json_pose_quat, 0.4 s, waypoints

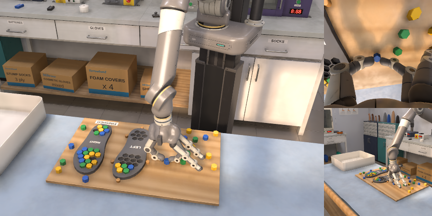R 616 104 35, -3 10 -99, -26 96 10, 13, tips 0 -22 158, 30 122 159, 0 14 160, -30 123 158. Base. Camera 1385 535 862, -71 -42 -56, -52 86 1
{"arm": {"position": [0.616, 0.104, 0.035], "rotation": [0.007, 0.132, -0.990, -0.050], "gripper": 0.013, "thumb": [0.000, -0.022, 0.158], "index": [0.030, 0.122, 0.159], "middle": [0.000, 0.014, 0.160], "ring": [-0.030, 0.123, 0.158]}, "base": [0.000, 0.000, 0.000]}

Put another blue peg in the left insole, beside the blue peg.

{"arm": {"position": [0.625, 0.093, 0.058], "rotation": [0.007, 0.139, -0.989, -0.047], "gripper": 0.000, "thumb": [0.000, -0.019, 0.157], "index": [0.030, 0.120, 0.161], "middle": [0.000, 0.012, 0.159], "ring": [-0.030, 0.121, 0.161]}}
